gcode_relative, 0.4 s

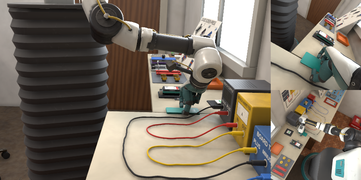R 354 -363 779, -16 2 -99, 26 96 -2, 27, tips 17 19 107, 16 76 108, 6 45 63, -10 43 56, -22 42 51. Base. Camera -32 -1178 1144, 25 92 -31, 97 -25 2

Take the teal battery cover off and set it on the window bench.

G91 G1 X-0.5 Y0.0 Z-0.3
M100 (thumb) -0.3 -12.2 4.3
M100 (index) -1.5 11.9 3.7
